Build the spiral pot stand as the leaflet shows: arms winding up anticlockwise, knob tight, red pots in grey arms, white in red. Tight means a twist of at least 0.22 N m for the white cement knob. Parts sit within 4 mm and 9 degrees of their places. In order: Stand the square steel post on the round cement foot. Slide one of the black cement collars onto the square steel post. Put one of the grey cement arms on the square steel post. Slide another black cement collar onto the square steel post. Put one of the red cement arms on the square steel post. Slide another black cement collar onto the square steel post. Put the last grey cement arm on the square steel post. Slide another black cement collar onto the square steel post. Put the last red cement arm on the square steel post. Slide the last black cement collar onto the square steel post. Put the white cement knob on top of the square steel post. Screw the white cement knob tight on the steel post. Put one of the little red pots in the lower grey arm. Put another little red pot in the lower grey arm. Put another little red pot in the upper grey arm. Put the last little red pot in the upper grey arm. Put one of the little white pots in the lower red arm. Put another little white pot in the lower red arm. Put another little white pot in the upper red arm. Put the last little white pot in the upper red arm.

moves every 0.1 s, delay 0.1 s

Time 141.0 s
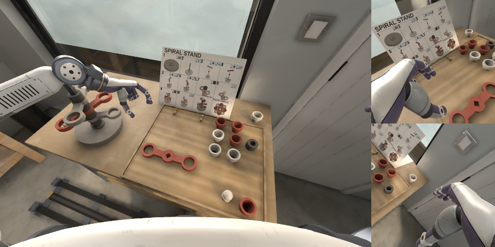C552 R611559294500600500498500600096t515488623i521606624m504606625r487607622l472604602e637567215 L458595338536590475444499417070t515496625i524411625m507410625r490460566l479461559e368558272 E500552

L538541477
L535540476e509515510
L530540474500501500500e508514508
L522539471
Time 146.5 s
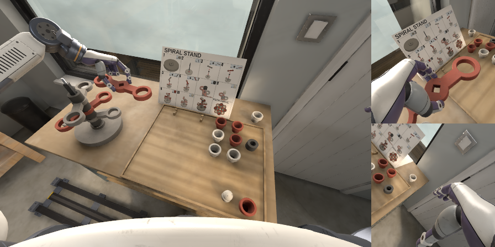C552 R611560294500600500498500600096t515488623i521606624m504606625r487607622l472604602e637567215 L431579361532590471434500425048t515484624i525421625m507421625r490458556l478459551e374554282 E500552

L447475511500504500500
L444478505500504500500
L443482500500504501500
L442484497500504501500
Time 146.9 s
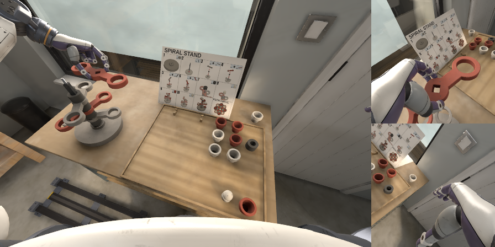C552 R611560294500600500498500600096t515488623i521606624m504606625r487607622l472604602e637567215 L413571364531590470430500428048t515484624i525421625m507421625r490458556l478459551e376550284 E500552

L446486496500504501500
L452487497500504500500
L465491497
L481494499500502501500
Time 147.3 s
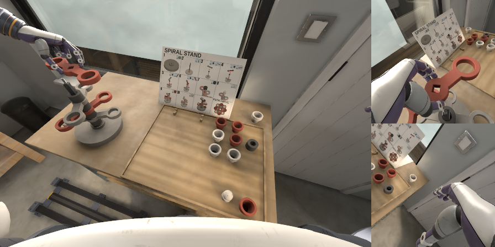C552 R611559294500600500498500600096t515488623i521606624m504606625r487607622l472604602e637567215 L392566362530590469427501432048t515484624i525421625m507421625r490458556l478459551e379545288 E500552

L493498499
hold
hold
L500499500
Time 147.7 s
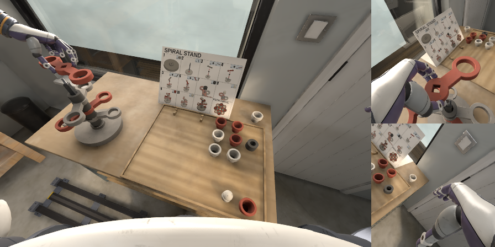C552 R611560294500600500498500600096t515488623i521606624m504606625r487607622l472604602e637567215 L390566362529591469426500433048t515484624i525421625m507421625r490458556l478459551e380544289 E500552

hold
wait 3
Lt504464489i496525494r500499499
L501499499
hold
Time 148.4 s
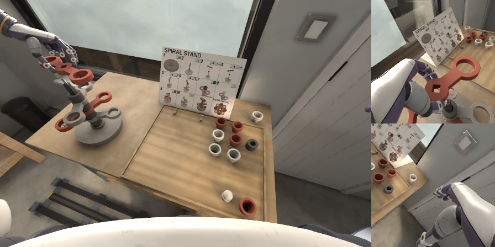C552 R611560294500600500498500600096t515488623i521606624m504606625r487607622l472604602e637567215 L390566362528591468426500433048t515484624i524421625m506421625r490458556l478459551e380544289 E500552

hold
hold
L496500488e488502485
L492503477500499499500e477506473
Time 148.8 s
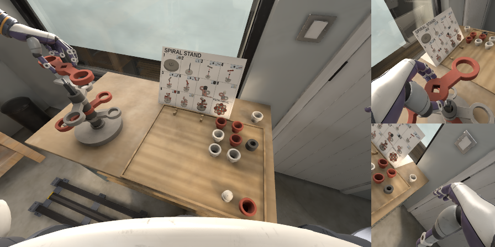C552 R611560294500600500498500600096t515488623i521606624m504606625r487607622l472604602e637567215 L390566362528591468426500433048t515484624i523421625m506421625r490457556l478459551e379545288 E500552

L491510476
L494517485
L499519495
L501517500
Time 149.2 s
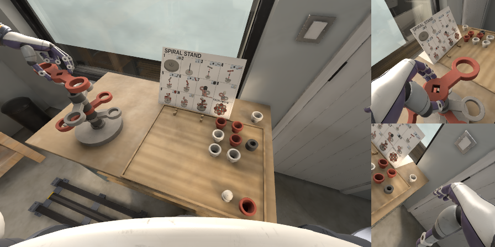C551 R611560294500600500498500600096t515488623i521606624m504606625r487607622l472604602e637568215 L388570355529590469427500432048t515484624i523421625m506421625r490457556l478459551e373548281 E500552

L501515501
L500516499500499500500
L499521498500498500500
L500525499500497500500
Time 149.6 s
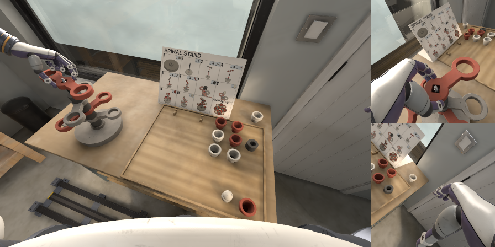C552 R611560294500600500498500600096t515488623i521606624m504606625r487607622l472604602e637568215 L388576354529590469427500432048t515484624i523421625m506421625r490457556l478459551e371551278 E500552

L500523500
L500516500
L500507500t504465490
hold
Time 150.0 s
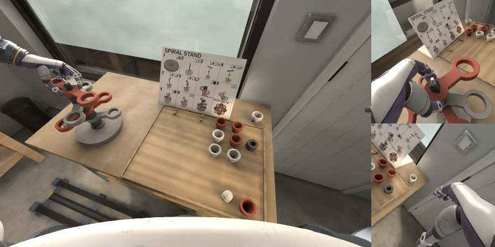C552 R611560294500600500498500600096t515488623i521606624m504606625r487607622l472604602e637568215 L388585354530590469429500430048t514484624i523421625m506421625r490457556l478459551e370555276 E500552

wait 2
L500501500t503473494i499519497m500508499
Lt501491499i500507500m500503500
Lt500501500i500499500m500499500
Lt500503500i499497500m500497500
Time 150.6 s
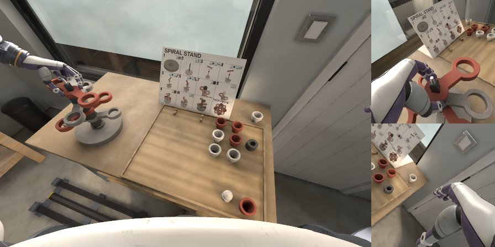C552 R611560294500600500498500600096t515488623i521606624m504606625r487607622l472604602e637568215 L387585354530590470429500430050t514485624i523420626m506421625r490457556l478459551e370555276 E500552

Lt500504500i499495500m500495500
Lt501512499i500489499m500488500r500500503l500500503
Lt501510500i501492500m500492501r500501504l500501503
Lt501505500i501497500m500497500r500502507l501502506
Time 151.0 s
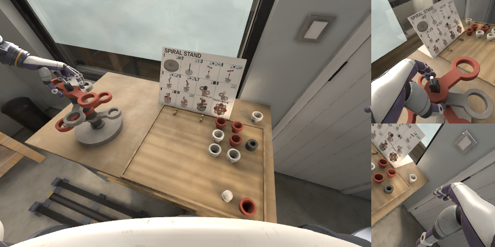C552 R611560294500600500498500600096t515488623i521606624m504606625r487607622l472604602e637568215 L388586354530590470429500430066t515493624i523412625m506412625r490457557l478459552e370555276 E500552

Lm500502500r500501504l500501504
L500499500t500498500r499499504l500500503
Lr500500502l500500502
Lr500500502
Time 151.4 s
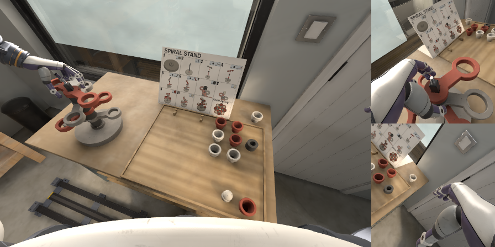C552 R611560294500600500498500600096t515488623i521606624m504606625r487607622l472604602e637568215 L388585354530590470429500430068t515495624i523412626m506412625r490458563l478460557e370555276 E500552

L500497500
L501485500r500501501l500500501
L504473500r500501501
L518470497e497488496
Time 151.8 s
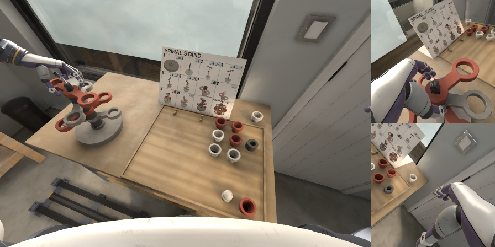C552 R611560294500600500498500600096t515488623i521606624m504606625r487607622l472604602e637568215 L388581354530590470429500430068t515495624i523412626m506412625r490459565l478460559e371553277 E500552

L536477494501500501500r500500501
L551489491r500500501l501501501
L559498491501500501500
L562504490501500501500
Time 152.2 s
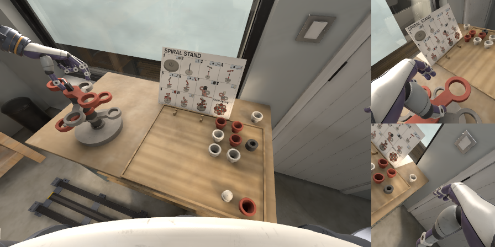C552 R611560294500600500498500600096t515488623i521606624m504606625r487607622l472604602e637568215 L401575352529591470429500430068t515495624i523412626m506412625r490460566l479461559e369551274 E500552

L564505490501500501500
L563504490502500501500e500500500
L564504490e503498506
L563504490501500501500
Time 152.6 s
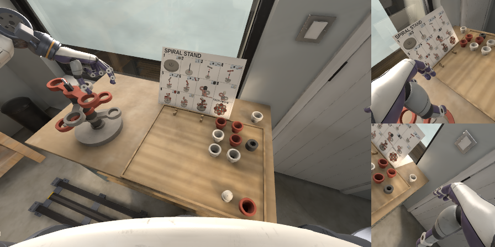C552 R611560294500600500498500600096t515488623i521606624m504606625r487607622l472604602e637568215 L426577349527592472428500430068t515495624i523412626m506412625r490460566l479461560e368553273 E500552

L563504490501500501500
L564504491
L564505491502501500500
L563507490502501501500e517498524
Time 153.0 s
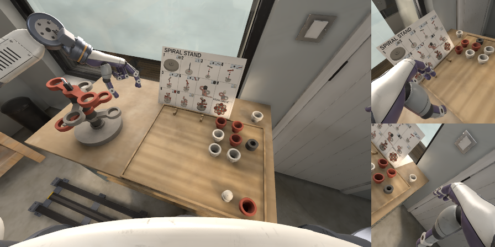C552 R611559294500600500498500600096t515488623i521606624m504606625r487607622l472604602e637567215 L453578345525593473428500431068t515495624i523412626m506412625r490460566l479461560e373553280 E500552

L562508490
L562510490501500501500
L562513491501500501500
L562516491502500501500
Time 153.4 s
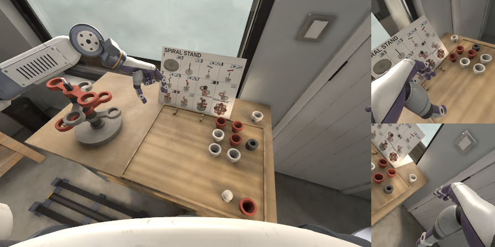C552 R611559294500600500498500600096t515488623i521606624m504606625r487607622l472604602e637567215 L473581343524594474428499431068t515495624i523412626m506412625r490460566l479461560e379552288 E500552

L561518491e534501530
L560521490501500501500e536501529
L558522491501500501500e539502528
L558525491502500501500
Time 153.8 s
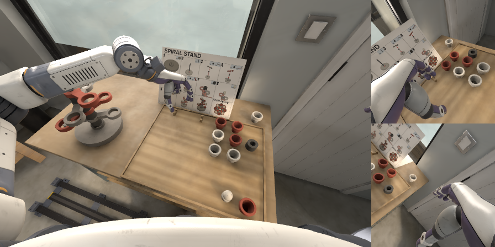C552 R611560294500600500498500600096t515488623i521606624m504606625r487607622l472604602e637568215 L496589339522594475427499431068t515495624i523412626m506412625r490460566l479461560e391553300 E500552

L557526491
L557528491502500501500
L557528491
L557528491502500501500e551511517
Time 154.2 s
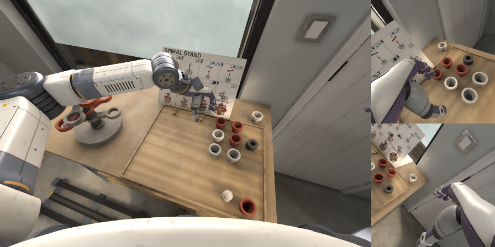C552 R611560294500600500498500600096t515488623i521606624m504606625r487607622l472604602e637567215 L518598336521595477427499431068t515495624i523412626m506412625r490460566l479461560e407556309 E500552

L557528491e553511514
L557528491502500501500e553513510
L557529491e556514507
L557528491501500501500
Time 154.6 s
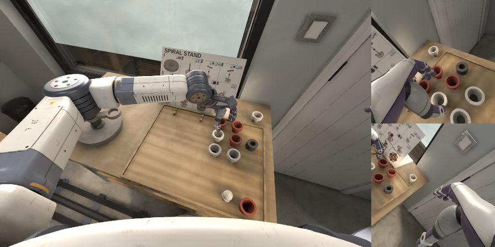C552 R611560294500600500498500600096t515488623i521606624m504606625r487607622l472604602e637568215 L540609333519596478427499432068t515495624i523412626m506412625r490460566l479461560e427561315 E500552

L556528492502500501500
L556528491
L554527492502500501500e555523489
L547523493e549524486
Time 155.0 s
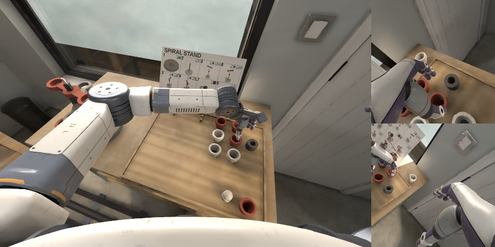C552 R611560294500600500498500600096t515488623i521606624m504606625r487607622l472604602e637567215 L564621330518596479427499432068t515495624i523412626m506412625r490460566l479461560e454569315 E500552

L537518495
L521511498501500500500
L508505499
hold
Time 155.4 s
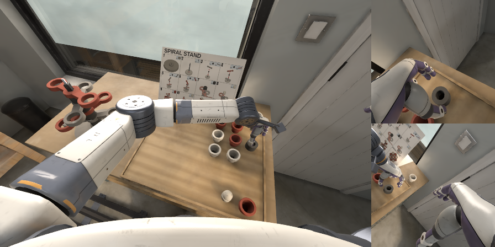C552 R611560294500600500498500600096t515488623i521606624m504606625r487607622l472604602e636568215 L574626329517597480426499432068t515495624i523412626m506412625r490460566l479461560e464574312 E500552

hold
hold
hold
hold
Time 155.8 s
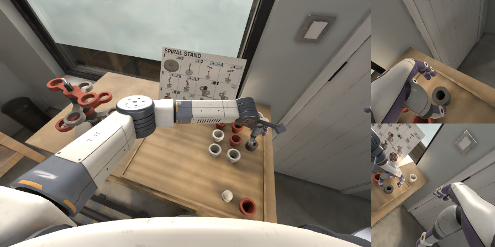C552 R611560294500600500498500600096t515488623i521606624m504606625r487607622l472604602e637568215 L574626329517597480427499432068t515495624i523412626m506412625r490460566l479461560e465574311 E500552

L500500501
hold
L500500501
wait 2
L500509500t500497500m500501500
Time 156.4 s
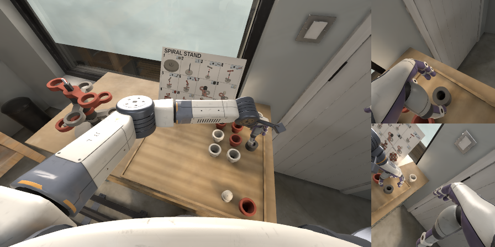C552 R611560294500600500498500600096t515488623i521606624m504606625r487607622l472604602e637568215 L574626329517597480427499432068t515495624i523412626m506412625r490460566l479461560e465574311 E500552

L499519500t500491500i500503500m500504500r500500498l500499498
L499527500t500496500i500501500m500502500r500500499l500500499
L500527499t500491500i500505500m500505500r500500498l500500498e501519493
L500523500t500504500i500501500m500499500r500500501l500500501e501521492
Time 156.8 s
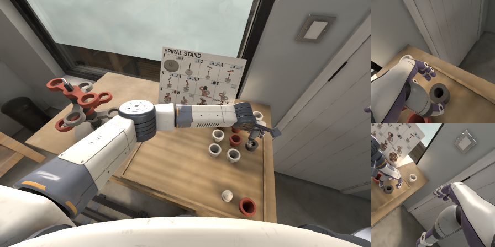C552 R611560294500600500498500600096t515488623i521606624m504606625r487607622l472604602e637568215 L573633329517597480427499432060t515489624i523413626m506415625r490460565l479461559e465577310 E500552

L500519499e501520492
L500511500i500498500
hold
hold
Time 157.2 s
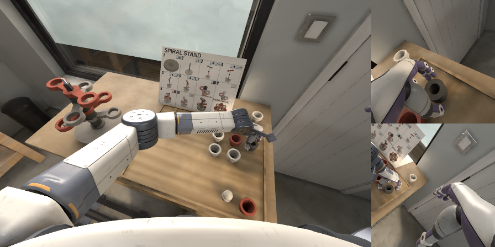C552 R611560294500600500498500600096t515488623i521606624m504606625r487607622l472604602e637567215 L573639329517597480427499432063t515492624i523414626m506414625r490460566l479461559e465583308 E500552

hold
Lt500494500i500504500m500505500
hold
Lm500505500
Lt500495500i500504500m500505500
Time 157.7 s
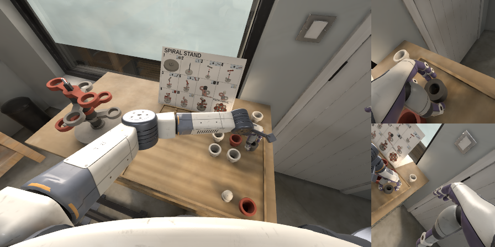C552 R611560294500600500498500600096t515488623i521606624m504606625r487607622l472604602e637567215 L573639329517597480427499432055t515488624i523417626m506418625r490460566l479461559e466583308 E500552

Li500504500m500505500
Lt500496500i500504500m500505500
Lt500496500i500505500m500505500
Lt500501500i500505500m500505500
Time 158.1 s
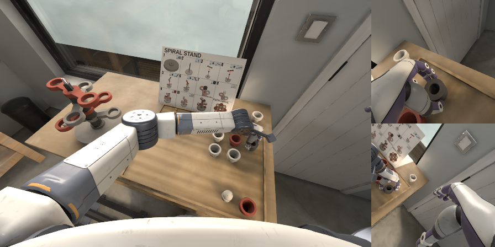C552 R611560294500600500498500600096t515488623i521606624m504606625r487607622l472604602e637567215 L573639329517597481427499432047t515484624i523421626m506424625r490460566l479461559e465583308 E500552

Li500506500m500502500
Li500506500m500500499
Li500506500m500499500
Lt500491499i500503499m500504499
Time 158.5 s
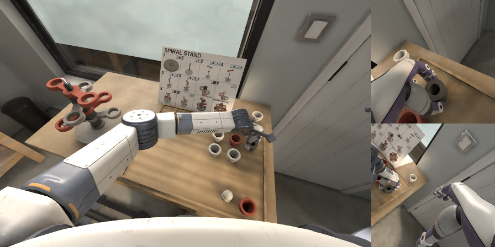C552 R611560294500600500498500600096t515488623i521606624m504606625r487607622l472604602e637567215 L573639329517597481427499432045t515486624i524427626m506426625r490460566l479461559e465583308 E500552

Lt501477496i499509498m500511498r500500497l500500498
Lt503464491i498515496m499517495l501500497
L500492500t503464489i498517495m499516494r500500497
L499478500t503464489i498519495m500518494r500500497l501499497
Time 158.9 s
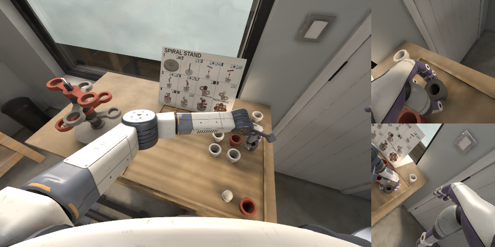C552 R611560294500600500498500600096t515488623i521606624m504606625r487607622l472604602e637567215 L573639329517597481427499432040t515483624i524427626m506428625r490460563l479461557e465583308 E500552

L491466502t502472493i499516496m500515496r500500497
L477463505t502475494i499514497m500513496l500500498
L461467508t502471492i498516496m500515495r500500497l500500498
L450472510t503467490i497517495m500517494l500500498e450486513
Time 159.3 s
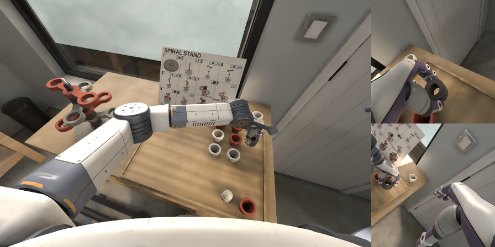C552 R611560294500600500498500600096t515488623i521606624m504606625r487607622l472604602e636567215 L568627330517597481427499432040t515483624i524428625m506428625r490460560l479460555e461579311 E500552

L445477510t503464489i497519495m500518494r500499497l500499498e446486510
L443479511l500499498e444487506
L442480510e444488502
L442480511r499499499
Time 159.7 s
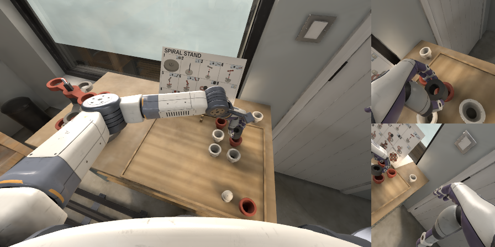C552 R611560294500600500498500600096t515488623i521606624m504606625r487607622l472604602e637568215 L548619333517597481427500432040t515483624i524428625m506428625r490459557l479459552e441575314 E500552

L442479511
L442479511
L442480511r500499499l500499499
L442480511
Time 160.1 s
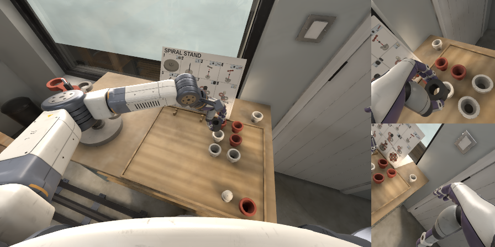C552 R611560294500600500498500600096t515488623i521606624m504606625r487607622l472604602e637568215 L526611337517597481427500432040t515483624i524428625m506428625r490458557l478459552e421570312 E500552

L441479511e451485483
L442479510e454484481
L443479510
L442479511499500500500
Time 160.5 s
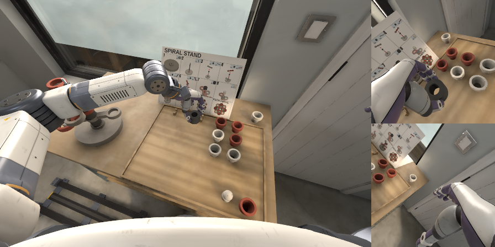C552 R611560294500600500498500600096t515488623i521606624m504606625r487607622l472604602e637568215 L504603341517597481427500432040t515483624i524428625m506428625r490458556l478458551e402565306 E500552

L442480511
L442479511
L443479511
L443479511e472489475
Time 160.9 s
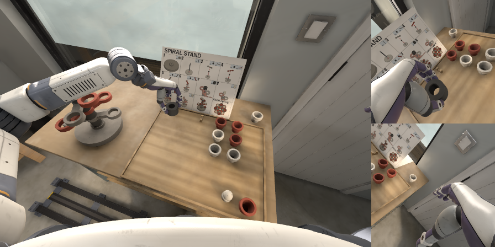C552 R611560294500600500498500600096t515488623i521606624m504606625r487607622l472604602e637568215 L482595344518597481427500432040t515483624i524428625m506428625r490458556l478458551e388562296 E500552

L443480511e475488476
L442479511
L442479511
L442479511
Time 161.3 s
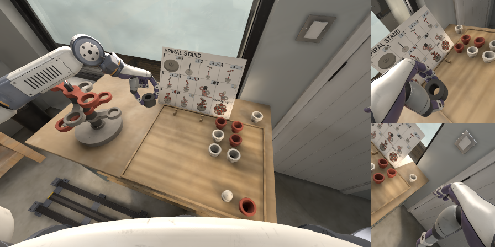C552 R611560294500600500498500600096t515488623i521606624m504606625r487607622l472604602e637568215 L457587349518597481427500432040t515483624i524428625m506428625r490458556l478458551e376558284 E500552

L443480511
L443480511
L443479510
L443479510e493489491
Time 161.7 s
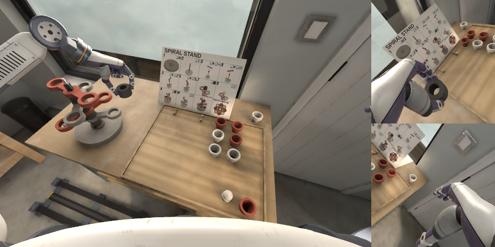C552 R611560294500600500498500600096t515488623i521606624m504606625r487607622l472604602e637568215 L436579352517597480427500432040t515483624i524428625m506428625r490458556l478458551e371556278 E500552

L442479511e495489493
L442480511e497489496
L443479511
L443479511
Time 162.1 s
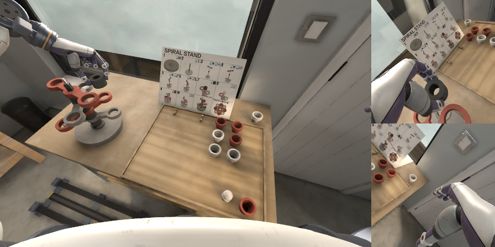C552 R611560294500600500498500600096t515488623i521606624m504606625r487607622l472604602e637568215 L416572355518596481427500432040t515483624i524428625m506428625r490458556l478458551e370552276 E500552

L447480510
L454483509
L467488506
L481493504
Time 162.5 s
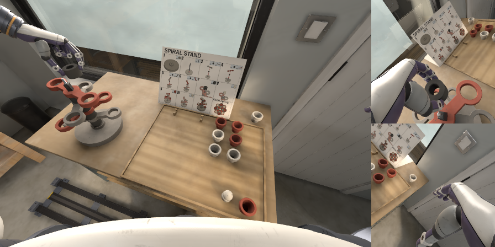C552 R611560294500600500498500600096t515488623i521606624m504606625r487607622l472604602e637568215 L397565359518596481427500432040t515483624i524428625m506428625r490458556l478458551e371549278 E500552

L493497501
hold
L500500500500500501500
hold
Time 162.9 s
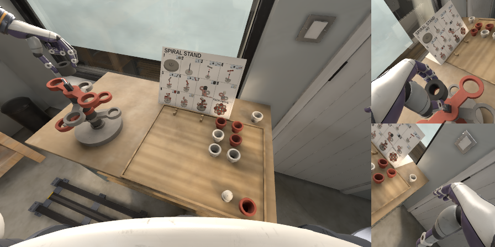C552 R611560294500600500498500600096t515488623i521606624m504606625r487607622l472604602e637568215 L394564359517597480427499432040t515483624i524428625m506428625r490458556l478458551e372548280 E500552

hold
L491501492501500502500
L484504484503500503500
L483511483
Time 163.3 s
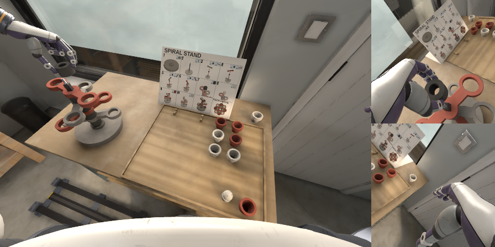C552 R611560294500600500498500600096t515488623i521606624m504606625r487607622l472604602e636568215 L391565356515597482427498432040t515483624i524428625m506428625r490458556l478458551e370548276 E500552

L490518490t504464489m499518493r500499500
L497520497
L500517501
L501513501
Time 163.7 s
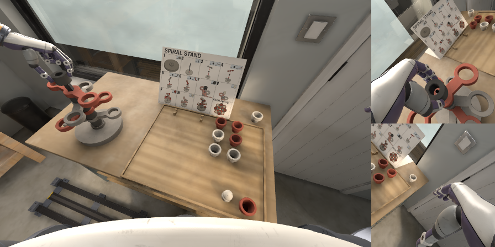C552 R611560294500600500498500600096t515488623i521606624m504606625r487607622l472604602e637568215 L388571354514598483427499432040t516483624i524428625m505428625r490457556l478458551e368551273 E500552

L500511500
L500511499e498501497
L500512500e498501496
L500513500e498501496
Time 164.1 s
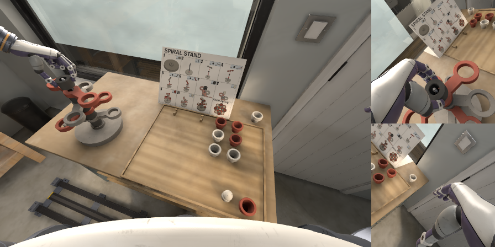C552 R611560294500600500498500600096t515488623i521606624m504606625r487607622l472604602e637568215 L389575354514597483427499432040t516483624i524428625m505428625r490457556l478458551e368552272 E500552

L500512500
L500507500
hold
L500501500t502463488
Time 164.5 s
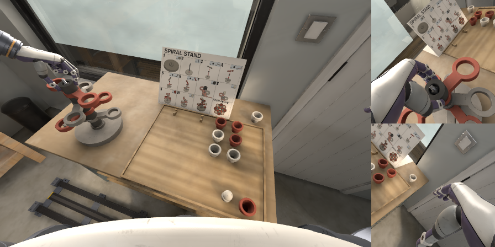C552 R611560294500600500498500600096t515488623i521606624m504606625r487607622l472604602e637568215 L388579354514598483427499432040t516483625i524428625m505428625r490457556l478458551e367553270 E500552

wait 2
L500501500500500501500t500481496i499510498m500509497
Lt500501500i500501500m500501500
Lt500502500i500498500m500498500
Lt500503500i500495500m500496500
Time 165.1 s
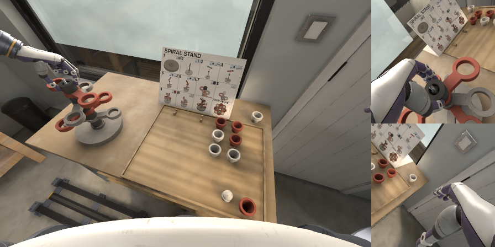C552 R611560294500600500498500600096t515488623i521606624m504606625r487607622l472604602e637568215 L388579354514598483427498432041t516484624i524428625m505428625r490457556l478458551e367553271 E500552

Lt500507500i500489500m500489500r500501502l500501501
Lt499509500i500488500m501487500r500500504l501503503
Lt499505500i500492500m501491500r500501505l500501504
Lt499501500i500497500m501497500r500503505l500501503
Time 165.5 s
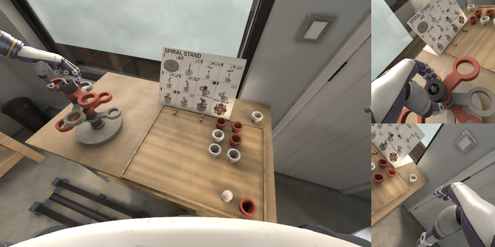C552 R611560294500600500498500600096t515488623i521606624m504606625r487607622l472604602e637568215 L388579354513598483427498432058t516491625i524418626m506418625r490458558l478459552e367553270 E500552

Lr500503504l500501506
Lt500499500r500502503
Lt500499500r500500502
L500499500r500500502
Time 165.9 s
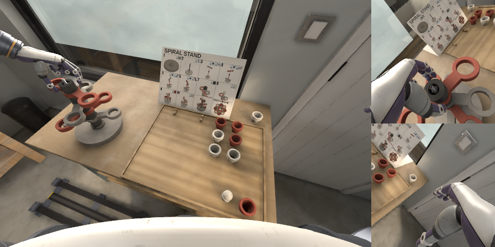C552 R611560294500600500498500600096t515488623i521606624m504606625r487607622l472604602e637568215 L388579354513598483427498432062t515492625i524415626m506415625r490460563l478461558e367553270 E500552

hold
Lr500500502
L500492500l501500500
L500479500
